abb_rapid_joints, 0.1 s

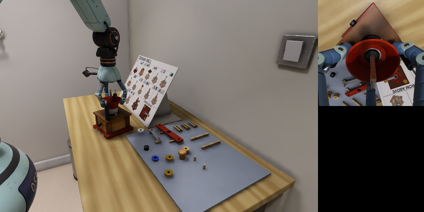R joints -33 28 112 -3 36 3, 379 253 136, -1 1 -100, 84 54 0, 72, tips 0 -43 146, 39 23 147, -38 22 147. Torso joints 317. Base. Camera 210 -494 428, 43 81 -39, 89 -46 3
MoveAbsJ [-33.1,27.9,112.2,-3.2,36.3,2.7], vmax, fine, tool0;
g_MoveTo 72.1;
Set_thumb [0.0,-42.8,146.3];
Set_index [39.5,22.7,146.9];
Set_middle [-38.0,21.9,146.8];
Set_torso [316.6];
Set_base [0.0,0.0,0.0];

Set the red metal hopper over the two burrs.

g_MoveTo 57.3;
Set_thumb [0.0,-40.1,145.5];
Set_index [35.5,19.7,145.9];
Set_middle [-34.5,19.4,145.8];
Set_base [-0.1,0.0,0.0];
